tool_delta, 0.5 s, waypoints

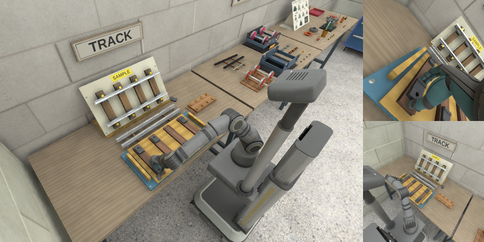R -82 923 517, 1 100 3, -70 -1 71, 53, tips 13 6 105, 18 71 106, 3 71 106. Base. Camera 969, 3 74 67, 100 -4 0

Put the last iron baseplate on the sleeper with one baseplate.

R457530455502500495504t499499500i500503500m500503500 B500500500
